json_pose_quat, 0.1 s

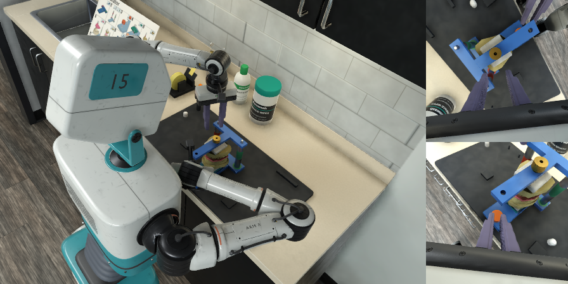R 327 37 95, 46 45 -77, 71 -70 1, 14. L 463 108 190, 4 -1 -100, -92 38 -4, 40. Base. Camera -187 -547 1073, 49 49 -73, 76 -64 9
{"right": {"position": [0.327, 0.037, 0.095], "rotation": [0.128, -0.867, -0.362, -0.316], "gripper": 0.014}, "left": {"position": [0.463, 0.108, 0.190], "rotation": [0.013, -0.556, 0.831, -0.015], "gripper": 0.040}, "base": [0.000, 0.000, 0.000]}

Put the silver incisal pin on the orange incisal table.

{"right": {"position": [0.328, 0.036, 0.095], "rotation": [0.128, -0.868, -0.362, -0.315]}, "left": {"position": [0.469, 0.118, 0.191], "rotation": [0.014, -0.582, 0.813, -0.017]}}
